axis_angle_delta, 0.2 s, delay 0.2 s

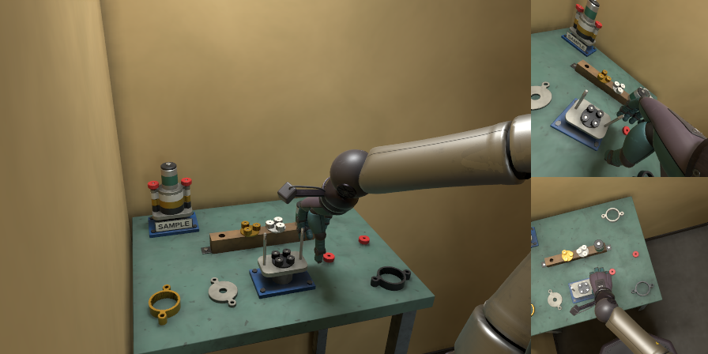R 459 -11 94, 0 0 -100, 98 -21 -1, 64, tips 14 7 125, 22 86 126, 4 86 126, -12 87 122, -28 89 109. Base. Camera -135 406 585, 80 -42 -43, -45 -89 2

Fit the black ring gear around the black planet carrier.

position: -5.6 -11.6 -1.8; rotation: -0.20 -0.06 -0.98 0.5; gripper: 6.4; thumb: 0.0 0.0 0.0; index: 0.0 0.0 0.0; middle: 0.0 0.0 0.0; ring: 0.0 0.0 0.0; little: 0.0 0.0 0.0
base: 0.0 0.0 0.0
